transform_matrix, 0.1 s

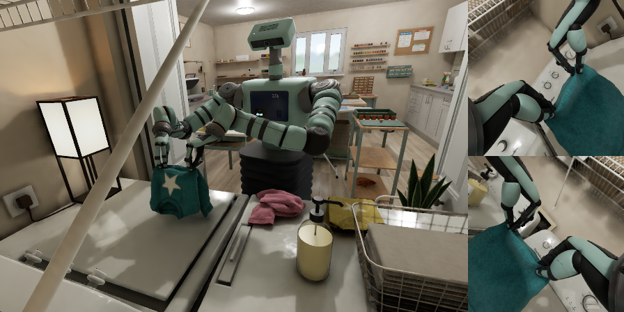R 595 -114 198, 28 23 -93, 75 56 36, 0, tips 13 33 105, 17 45 106, 4 47 105. L 565 -17 198, 35 -6 -93, -92 13 -36, 0, tips 11 -36 105, 19 -41 105, 3 -48 105. Base. Camera 1013 470 470, -76 -55 -35, -57 82 -6
right matrix: -0.606 0.746 0.275 0.595 0.795 0.560 0.233 -0.114 0.020 0.360 -0.933 0.198; gripper: 0.000; thumb: 0.013 0.033 0.105; index: 0.017 0.045 0.106; middle: 0.004 0.047 0.105
left matrix: -0.145 -0.924 0.353 0.565 -0.989 0.134 -0.058 -0.017 0.006 -0.358 -0.934 0.198; gripper: 0.000; thumb: 0.011 -0.036 0.105; index: 0.019 -0.041 0.105; middle: 0.003 -0.048 0.105
base: 0.000 0.000 0.000

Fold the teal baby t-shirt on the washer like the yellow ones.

right matrix: -0.607 0.743 0.283 0.594 0.795 0.560 0.233 -0.115 0.014 0.366 -0.931 0.217; thumb: 0.015 0.057 0.094; index: 0.016 0.026 0.098; middle: 0.003 0.040 0.101
left matrix: -0.140 -0.921 0.363 0.563 -0.990 0.131 -0.050 -0.017 -0.001 -0.366 -0.931 0.217; thumb: 0.015 -0.059 0.094; index: 0.015 -0.025 0.097; middle: 0.004 -0.041 0.101
